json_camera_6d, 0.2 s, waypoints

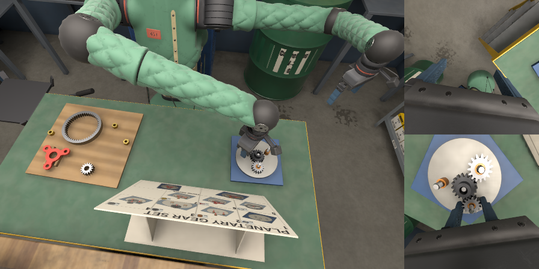R 162 54 788, -2 50 86, -65 65 -39, 41. L 512 -143 807, -2 50 87, -88 40 -25, 110. Camera 746, 2 -50 -86
{"right": {"position": [0.162, 0.054, 0.788], "rotation": [0.756, 0.572, -0.318, -0.654, 0.648, -0.390], "gripper": 0.041}, "left": {"position": [0.512, -0.143, 0.807], "rotation": [0.468, 0.768, -0.436, -0.883, 0.399, -0.247], "gripper": 0.110}}

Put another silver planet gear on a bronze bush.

{"right": {"position": [0.162, 0.055, 0.791], "rotation": [0.756, 0.572, -0.318, -0.654, 0.648, -0.391], "gripper": 0.031}, "left": {"position": [0.512, -0.143, 0.807], "rotation": [0.468, 0.768, -0.436, -0.883, 0.399, -0.246], "gripper": 0.110}}
